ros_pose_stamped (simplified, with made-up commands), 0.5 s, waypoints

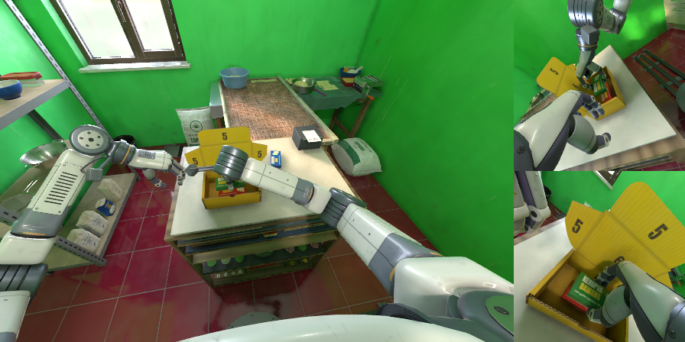R 551 24 96, 4 0 -100, 100 3 4, 44, tips 15 15 124, 23 74 125, 6 74 125, -10 43 56, -22 42 51. L 531 211 141, 2 -10 -99, -16 98 -10, 36, tips 15 -21 124, 23 -72 125, 6 -73 125, -10 -40 66, -21 -39 60. Base. Head -9 46. Camera 130 -12 572, 69 -10 -72, -15 -99 0
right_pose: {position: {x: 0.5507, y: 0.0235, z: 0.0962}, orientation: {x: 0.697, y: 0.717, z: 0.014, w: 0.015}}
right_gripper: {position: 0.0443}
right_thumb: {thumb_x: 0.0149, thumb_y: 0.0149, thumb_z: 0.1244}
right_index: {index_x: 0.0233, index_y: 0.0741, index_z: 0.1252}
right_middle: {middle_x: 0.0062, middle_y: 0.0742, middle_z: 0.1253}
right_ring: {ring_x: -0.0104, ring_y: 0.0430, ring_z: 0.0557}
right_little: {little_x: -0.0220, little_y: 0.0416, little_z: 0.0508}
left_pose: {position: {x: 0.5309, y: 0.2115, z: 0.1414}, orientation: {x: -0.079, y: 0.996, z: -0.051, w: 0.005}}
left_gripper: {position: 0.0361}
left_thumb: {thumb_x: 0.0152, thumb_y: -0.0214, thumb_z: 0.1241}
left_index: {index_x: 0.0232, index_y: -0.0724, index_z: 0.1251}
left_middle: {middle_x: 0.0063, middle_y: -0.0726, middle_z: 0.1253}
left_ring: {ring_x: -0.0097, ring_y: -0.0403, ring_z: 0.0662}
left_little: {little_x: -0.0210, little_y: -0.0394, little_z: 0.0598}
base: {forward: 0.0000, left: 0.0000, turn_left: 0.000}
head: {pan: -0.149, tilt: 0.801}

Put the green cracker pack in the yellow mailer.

right_pose: {position: {x: 0.5590, y: 0.0222, z: 0.0487}, orientation: {x: 0.697, y: 0.717, z: 0.013, w: 0.015}}
right_gripper: {position: 0.0293}
right_thumb: {thumb_x: 0.0162, thumb_y: 0.0261, thumb_z: 0.1232}
right_index: {index_x: 0.0236, index_y: 0.0688, index_z: 0.1249}
right_middle: {middle_x: 0.0063, middle_y: 0.0694, middle_z: 0.1243}
right_ring: {ring_x: -0.0101, ring_y: 0.0425, ring_z: 0.0560}
right_little: {little_x: -0.0216, little_y: 0.0416, little_z: 0.0508}
left_pose: {position: {x: 0.5307, y: 0.2112, z: 0.1415}, orientation: {x: -0.079, y: 0.996, z: -0.051, w: 0.006}}
left_gripper: {position: 0.0358}
left_thumb: {thumb_x: 0.0152, thumb_y: -0.0212, thumb_z: 0.1239}
left_index: {index_x: 0.0232, index_y: -0.0731, index_z: 0.1253}
left_ring: {ring_x: -0.0099, ring_y: -0.0403, ring_z: 0.0653}
left_little: {little_x: -0.0207, little_y: -0.0394, little_z: 0.0599}
head: {pan: -0.146, tilt: 0.801}
